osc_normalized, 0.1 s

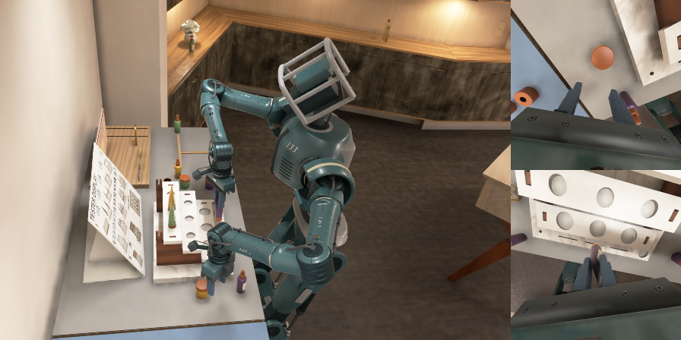R 336 22 145, -1 2 -100, 43 -90 -3, 16. L 370 316 63, 0 0 -100, -67 -75 0, 50. Base. Camera 526 1268 1188, -19 -79 -58, -98 17 10

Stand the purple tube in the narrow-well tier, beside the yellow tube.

[0.038, -0.018, 0.031, 0.002, 0.007, -0.113, 1.00, 0.000, 0.000, 0.000, 0.000, 0.000, 0.000, 0.08, 0.000, 0.000, 0.000]
